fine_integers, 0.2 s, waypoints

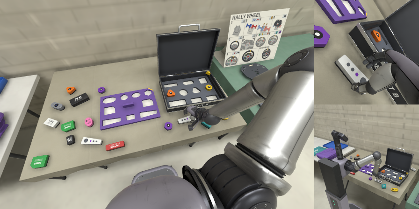R 374 -269 46, 0 0 -100, 100 10 0, 48, tips 12 9 105, 20 69 106, 5 70 106, -8 34 55. Base. Head -14 57. Camera 118 -19 664, 52 -13 -84, -25 -97 0
37443,-26867,4628,21072,23285,-32,4816,1225,887,10454,1973,6943,10562,499,6983,10563,-844,3414,5496,0,0,0,-2502,9993

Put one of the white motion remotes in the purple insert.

37489,-26857,4562,21074,23280,-31,4803,1225,904,10454,1970,6960,10563,495,6969,10561,-845,3413,5439,-8,7,-3,-2506,9989
